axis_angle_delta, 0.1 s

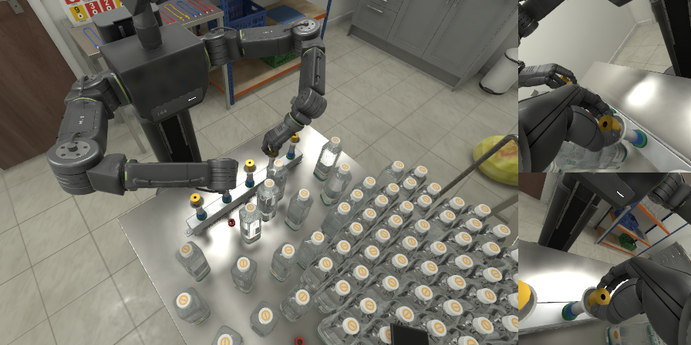R 448 -42 167, 1 1 -100, -81 59 0, 20, tips 13 23 105, 20 56 105, 5 56 105, -8 35 47, -18 35 43. L 447 160 166, 2 -1 -100, 33 94 0, 18, tips 16 -24 104, 21 -55 105, 5 -56 105, -8 -36 47, -18 -35 43. Base. Camera 831 -242 823, -43 38 -82, 64 77 3

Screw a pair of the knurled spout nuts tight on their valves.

right position: 0.0 0.0 0.0; rotation: 0.49 0.60 0.64 0.1; gripper: 0.5; thumb: 0.0 1.4 -0.4; index: -0.1 -0.5 -0.2; middle: 0.0 -0.6 -0.2; ring: 0.0 -0.1 0.1; little: 0.0 0.0 0.0
left position: 0.2 -0.2 0.0; rotation: 0.11 0.14 0.99 3.0; gripper: 0.4; thumb: -0.2 -0.4 -0.1; index: -0.1 0.3 -0.1; middle: 0.0 0.2 -0.1; ring: 0.0 0.0 0.0; little: 0.0 0.0 0.0
base: 0.0 0.0 0.0
